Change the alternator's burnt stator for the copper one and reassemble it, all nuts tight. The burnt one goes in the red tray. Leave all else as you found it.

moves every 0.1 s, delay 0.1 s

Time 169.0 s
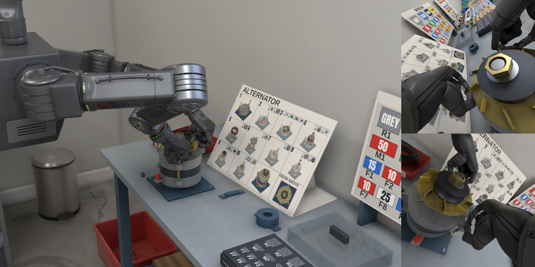C524 R483674592500600506595499530001t512532591i516552592m506537553r492535547l482535543e491592524 L501674621495600498421498561002t516470590i515448592m505462553r492465547l482465543e416618661

R501500498500513501500e497495515 L499500499500513500500
R501500498500513501500 L499500498500512500500i508529474r499499499
R501500498500513501500e497494514 L499500498500512500500
R501500498500513501500e497495513 L498500498499512500500
R501500498500513501500e496494515 L498500498499512500500
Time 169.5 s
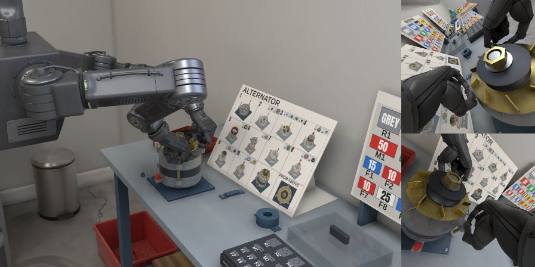C524 R483674592500600506599499513001t511532591i516552592m506537553r492535547l482535543e491591529 L501674621495600498433499574002t518469590i515448592m505462553r491464547l482465543e418619658

R501500498500513500500 L498500498500513499500
R501500498500513500500t510527475i507472475r499501500l500500499e496495514 L498500498500513499500t500476480i508529473
R501500498500513500500e495492516 L498500498500512500500
R501500498500513501500e495491515 L499500498500512500500
R501500499500513501500e494491516 L499500498500512500500t500475479i508531471
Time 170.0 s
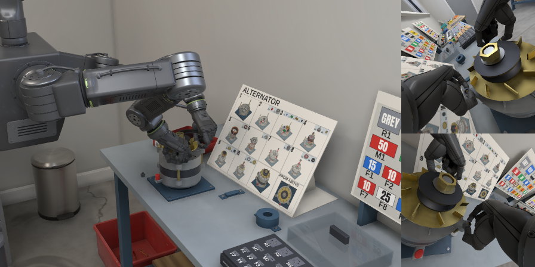C524 R483674591500600506600500496001t512531591i515552592m506537553r491536547l481535543e489588535 L501674621496600497447500585001t519469590i515448592m505462553r491464547l482465543e420620655

R501500500500513501500 L501499502500512499500t501478481i507528476
R501499504500512500500t507527475i507473478e494493515 L501501505499511500500t501481484i506525481
R501499506499509500500 L500501505499508500500t496503504i499495503m500501510r501502509l501502508
R501499506t506522483i505479486 L500502506i499497502m500501507r501502506l501502506
R502499507t503508495i502492496 Lt495507503i499495502r500501504
